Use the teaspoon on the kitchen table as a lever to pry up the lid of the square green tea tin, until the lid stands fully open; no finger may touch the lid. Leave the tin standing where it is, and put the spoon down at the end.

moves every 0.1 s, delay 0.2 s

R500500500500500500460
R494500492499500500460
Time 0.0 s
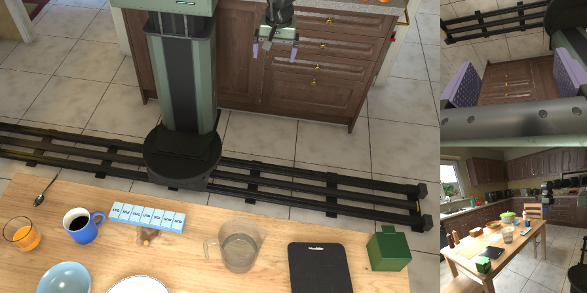C551 R539672469500600500402500519094e521623486

R485500480496500501460
R476500468494501501500
R469499460492501501463
R465499458492501502500
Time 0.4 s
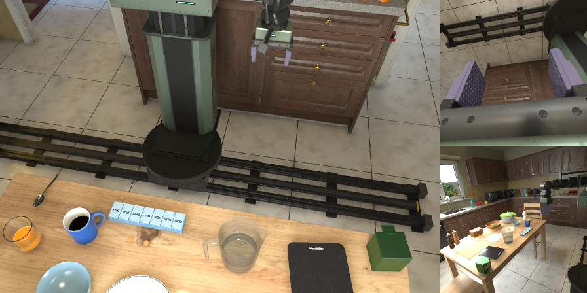C551 R534671463499600496402500520075e518623484

R462498458492501502500
R460498460492500502500
R459498461492500502500
R457497463492501502500
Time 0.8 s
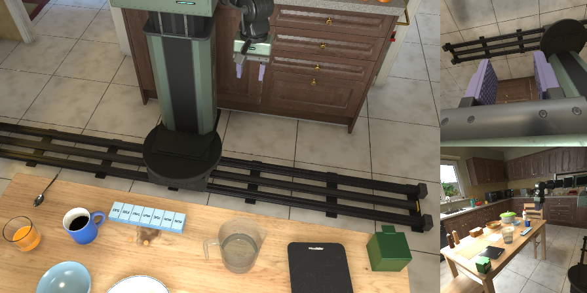C551 R516671443497599484402500521046e503623472

R455497465493501502500
R454497468493501501500
R453497470494501501500
R451497473494501502500
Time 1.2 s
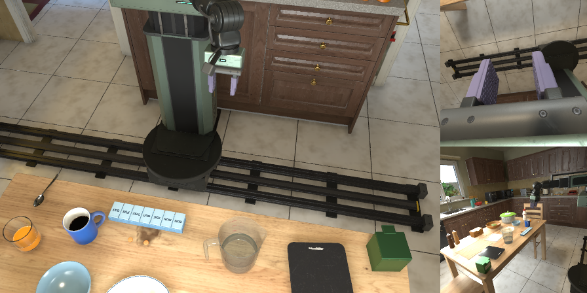C551 R499670430495597476402500522046e492623465

R450497475495501502500
R449497477495501501500
R448497479495501501500
R447497483496501502500
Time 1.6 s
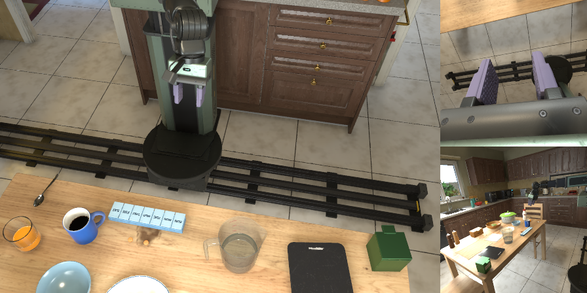C551 R474669418493594468403501523046e471623458

R446498486496501502500
R446498489497501501500
R445498492497501501500
R445498495497501501500
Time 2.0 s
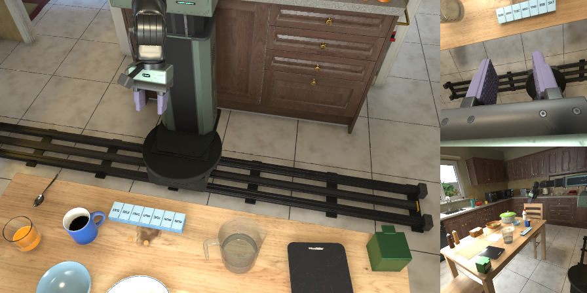C551 R454668412491593463403500524046e458623455

R445498498498501501500
R444498501498501501500
R444499503498501501500
R445499507499501501500
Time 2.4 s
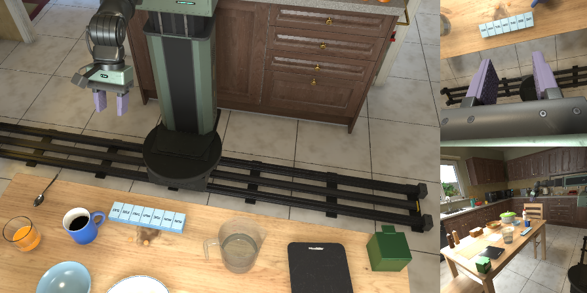C551 R427667411490591460403501525046e434623456

R446499510499502501500
R446499512
R447499515499501501500
R447499518
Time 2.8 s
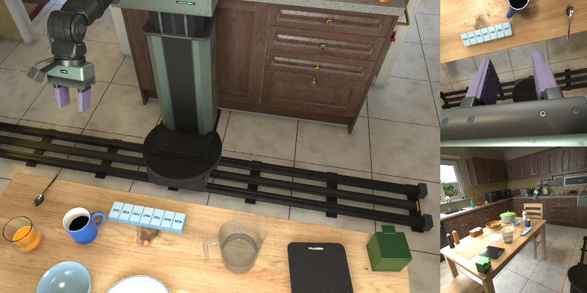C551 R406667415489590459404501526046e420623459

R448500521500501501500
R450500523
R451500525500501500500
R458500524500502500500
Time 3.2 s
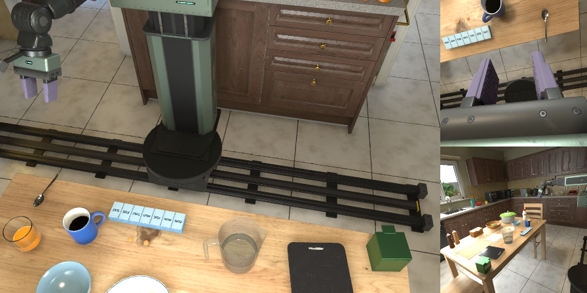C551 R383667424489590458404500527046e402623465

R467500520
R480500513
R492500506
hold
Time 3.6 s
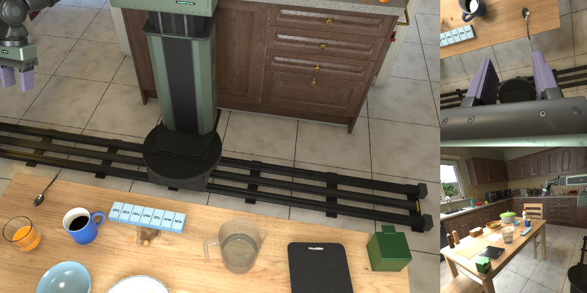C551 R367667434488590458404501528046e388623474

R500500500
hold
R500501500
R500504500
R500508500e500508500
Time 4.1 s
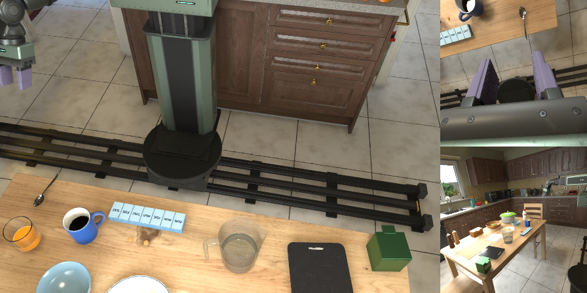C551 R366667434488590458404500529046e386623475

R500511500e500511500
R500515500e500515500
R500518500e500519500
R500522500e500520499
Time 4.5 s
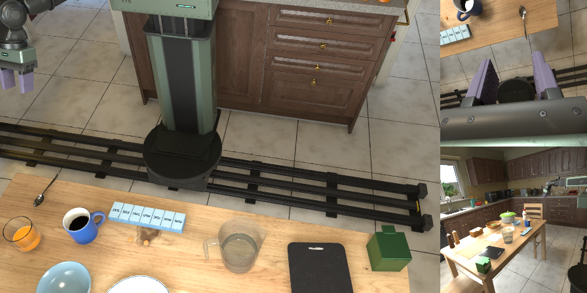C551 R366671434488590458404500529046e386626475

R500525500e500521498
R500528500e500522497
R500527500e500522498
R500527500e500522499
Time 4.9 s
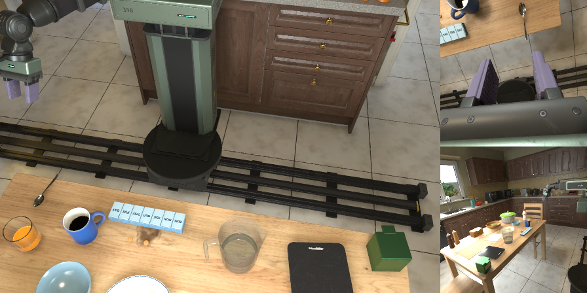C551 R366680434488591459404500529046e386635475

R500527500e500522499
R500526500e500522499
R500528500e500522499
R500528500e500522499
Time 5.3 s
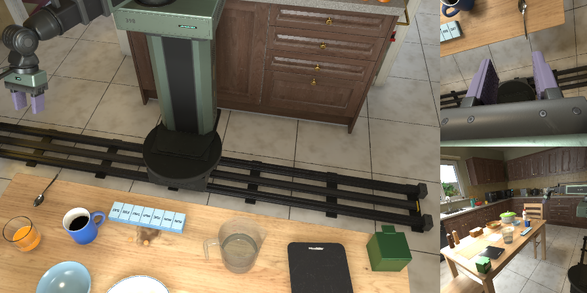C551 R366690434488591460404500529046e386645474

R500527500e500522499
R500527500e500522500
R500527500e500522499
R500528500e500522499
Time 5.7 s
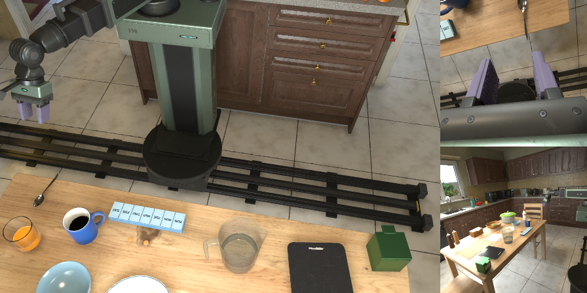C551 R366701434488591460404500529046e386657474

R500526500e500522500
R500527500e500522500
R500527500e500522499
R500527500e500522499
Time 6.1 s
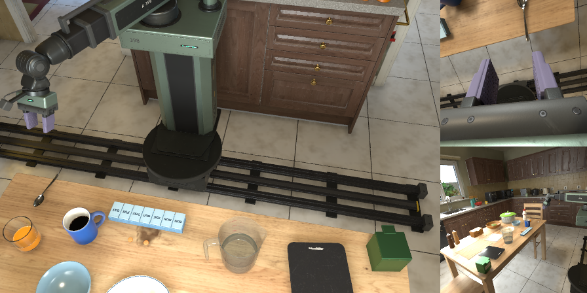C551 R366711434488591460404500529046e386667474

R500527500e500522500
R500527500e500522500
R500526500e500522500
R500527500e500522499
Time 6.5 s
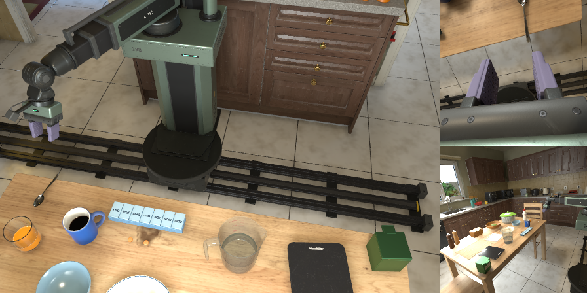C551 R366720434488591460404500529046e386675474

R500526500e500522500
R500527500e500522500
R500528500e500522499
R500527500e500522499
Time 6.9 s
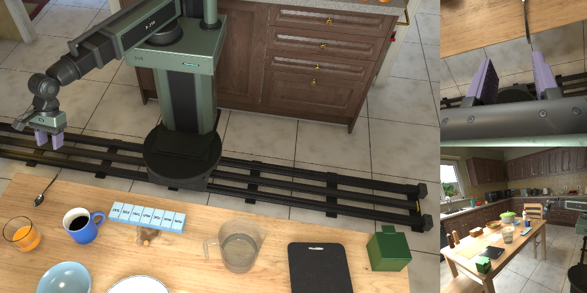C551 R366730434488591460404500529046e386685474

R500526500e500522500
R500526500e500522500
R500527500e500522500
R500525500e500522500
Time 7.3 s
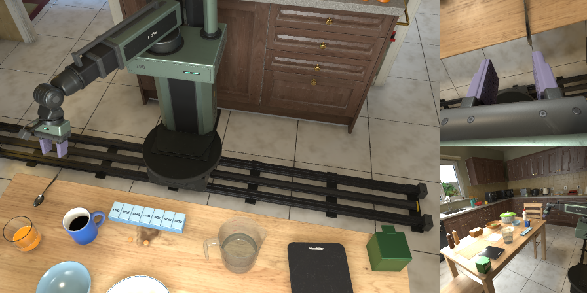C551 R366740434488591460404500529046e386695474

R500522500e501522502
R500517500e501519502
R500512500e500512501
R500507500e500507500
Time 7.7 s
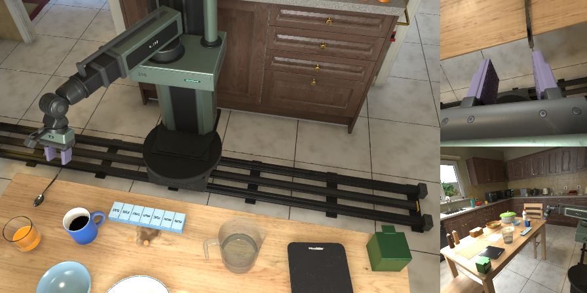C551 R366750434488590459404500529046e386705475

hold
hold
hold
hold
R493501491
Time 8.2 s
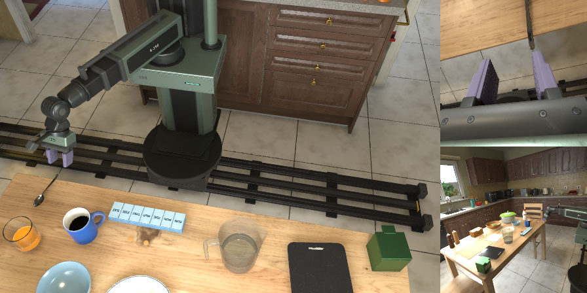C551 R366752434488590458404500529046e386708475

R486501482501499500500
R481501474502499500500
R480501472502499500500
R482501474
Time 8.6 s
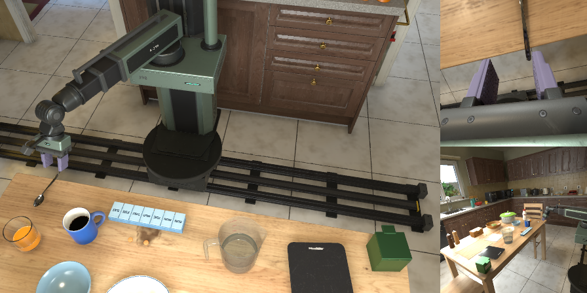C551 R362753429488591459404500528046e383708471

R486501481501499500500
R493500490
R498500497
hold
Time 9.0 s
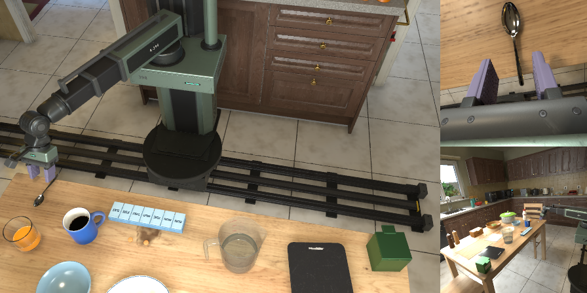C551 R354753419489592461404500526046e374708458

hold
R500501500
R500505500e500505500
R500513500e500513500
R500521500e500519499
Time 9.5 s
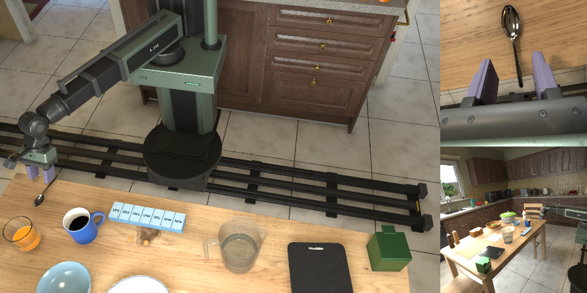C551 R354753419489591461404500526046e374709458

R500525500e499522499
R500524500e500522500
R500519500e500520501
R500511500e500511501
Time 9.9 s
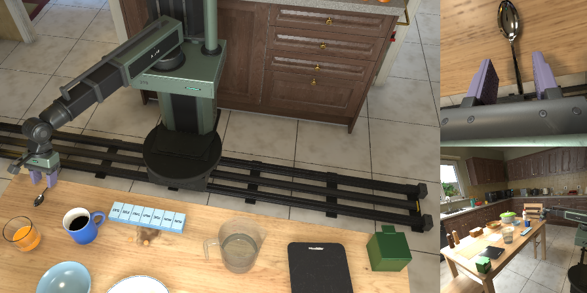C551 R354762419489592461404500526046e374719458

hold
hold
hold
hold
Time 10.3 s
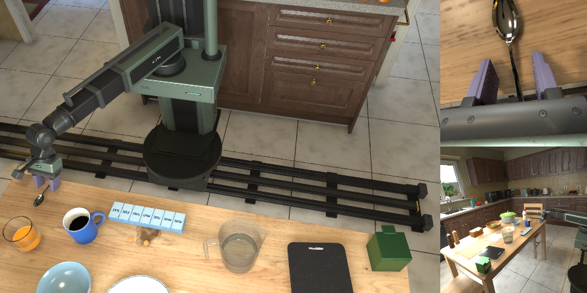C551 R354766419489591461404500526046e374722458

R500500500500500500460
R500500500500500500460
R500500500500500500460
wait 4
R500500500500500500464
hold
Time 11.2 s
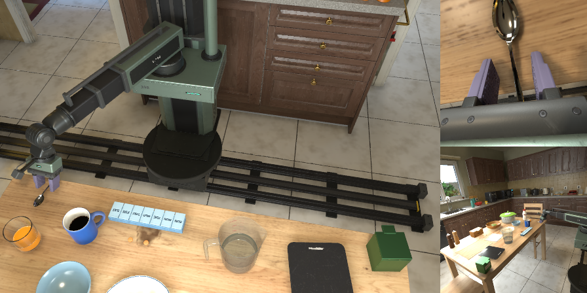C551 R354766419489591461404500526036e374721458

hold
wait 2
R500499500
R500493500e500493500
R500485500e500485500
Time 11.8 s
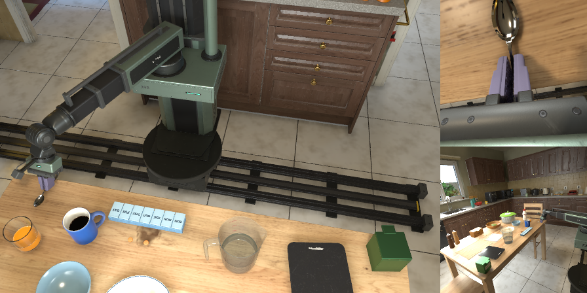C551 R354766419489591461404500526006e374721458

R500477500e500480501
R500473500e501478502
R500472500e501478503
R500474500e500478501
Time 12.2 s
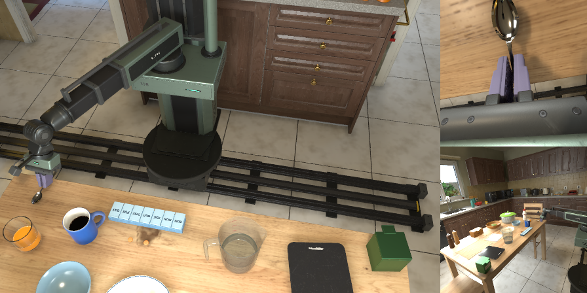C551 R354760419489591461404500526006e374716459

R500479500e499478498
R500488500e499487498
hold
hold
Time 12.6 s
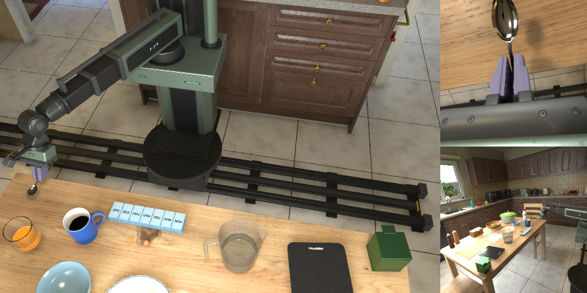C551 R354750419489591461404500526006e374706459

hold
hold
R513500502500503500500
R527500505500507500500
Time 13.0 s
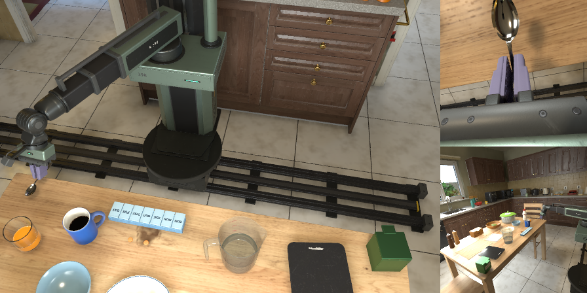C551 R354750419489591461404500526006e374705458

R538500509500509500500
R543500512500511499500
R545500516500512500500
R543500517500511500500
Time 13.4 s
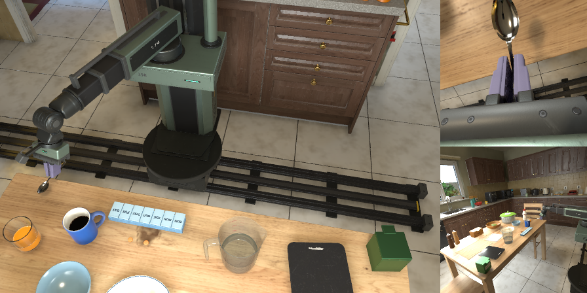C551 R370750422484591463408500539006e390705462

R535500516500509499500
R525500513500507499500
R513500507
R504500502
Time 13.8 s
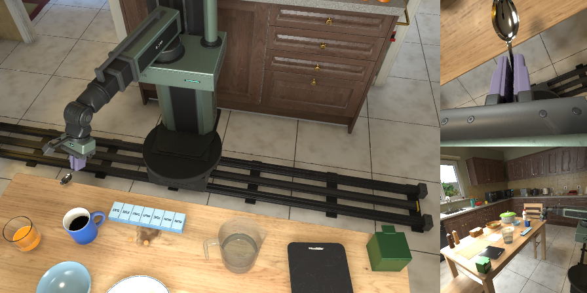C551 R384749428479591465414500551006e403705467

R500500500500500500500
hold
hold
B500505505
B500513513
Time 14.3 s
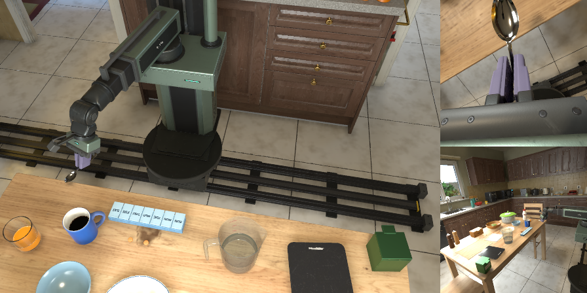C551 R386749429479591465415500553006e407705469

B500523523
B501531532
B502540540
B503548547
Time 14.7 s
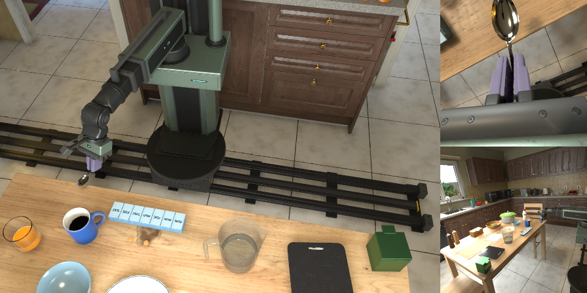C551 R400749425481591464413500548006e416705467

B506554553
B509559559
B511562562
B515564565
